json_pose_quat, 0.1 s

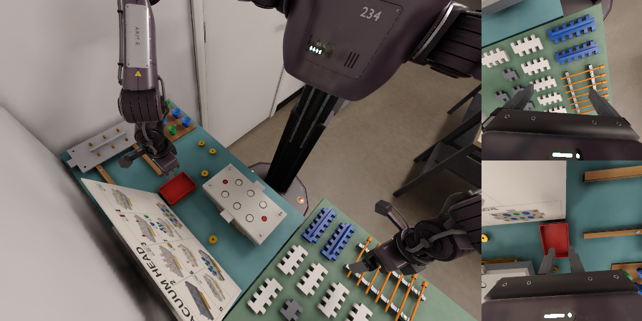R 482 -286 113, -1 1 -100, -21 -98 -1, 26. L 401 330 182, 0 0 -100, -82 57 0, 110. Base. Camera 690 57 740, -51 -23 -83, -53 84 9
{"right": {"position": [0.482, -0.286, 0.113], "rotation": [0.004, -0.994, 0.107, 0.005], "gripper": 0.026}, "left": {"position": [0.401, 0.330, 0.182], "rotation": [0.000, 0.463, -0.887, 0.001], "gripper": 0.110}, "base": [0.000, 0.000, 0.000]}

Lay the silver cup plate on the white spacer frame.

{"right": {"position": [0.481, -0.338, 0.110], "rotation": [0.002, -0.994, 0.108, 0.005]}}
